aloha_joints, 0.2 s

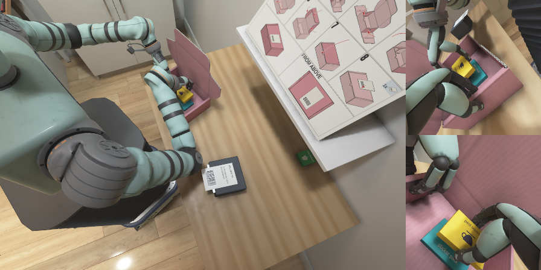R joints 37 15 -51 110 40 -120 103, 432 -10 800, 0 -1 -100, 100 0 0, 50, tips 13 7 105, 17 69 105, 3 70 105. L joints 38 40 -36 102 100 -86 -20, 431 109 799, 0 0 -100, 1 100 0, 4, tips 12 -32 104, 19 -47 105, 2 -49 105. Torso joints 229. Base. Camera 147 -422 1506, 27 27 -92, 72 -70 1
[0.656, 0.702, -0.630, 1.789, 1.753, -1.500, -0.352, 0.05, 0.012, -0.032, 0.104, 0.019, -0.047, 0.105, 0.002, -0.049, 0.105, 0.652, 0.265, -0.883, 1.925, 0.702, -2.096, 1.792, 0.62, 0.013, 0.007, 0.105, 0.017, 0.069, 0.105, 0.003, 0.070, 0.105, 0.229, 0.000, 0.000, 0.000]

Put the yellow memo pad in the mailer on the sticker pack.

[0.656, 0.703, -0.630, 1.789, 1.754, -1.500, -0.353, 0.00, 0.016, -0.059, 0.090, 0.017, -0.030, 0.097, 0.003, -0.039, 0.100, 0.646, 0.285, -0.925, 1.875, 0.643, -1.988, 1.780, 0.44, 0.014, 0.026, 0.102, 0.017, 0.056, 0.104, 0.004, 0.063, 0.104, 0.229, 0.000, 0.000, 0.000]
